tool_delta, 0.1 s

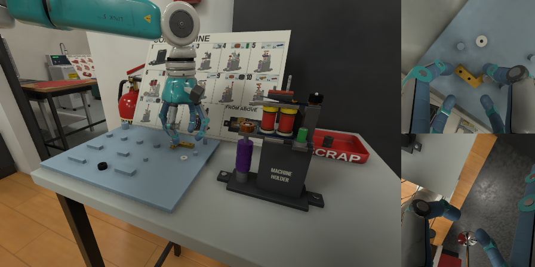R 345 -30 121, 0 100 0, 75 -1 -67, 30, tips 0 -21 111, 94 0 111, 0 22 111, -93 0 111. L -39 171 383, 0 100 -1, -39 -1 -92, 55, tips 0 34 123, 34 0 123, 0 -34 123, -34 0 123. Base. Head 22 24. Camera 215, 0 41 91, 100 0 0

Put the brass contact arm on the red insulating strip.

R500500500500500500499t500500500i503500497m500500500r497500497 L500499505500500500501t500500500i500500500m500500500r500500500 B500500500
